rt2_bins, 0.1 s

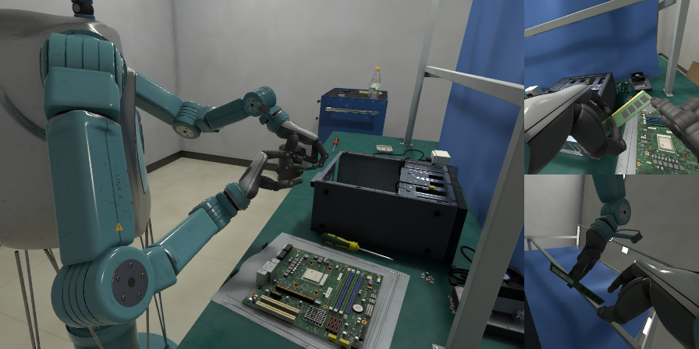R 457 -210 250, 96 -26 -5, 15 36 92, 19, tips 15 23 125, 15 70 126, 6 44 74. L 519 -159 219, -11 -47 -88, -94 32 -5, 15, tips 17 -26 106, 17 -67 108, 6 -45 63. Camera 93 -790 495, 40 84 -36, 91 -42 3

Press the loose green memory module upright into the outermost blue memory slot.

0 128 129 129 121 119 131 204 128 128 128 128 128 128 128 128 128 127 123 131 125 128 131 255 128 128 128 128 128 128 128 128 128
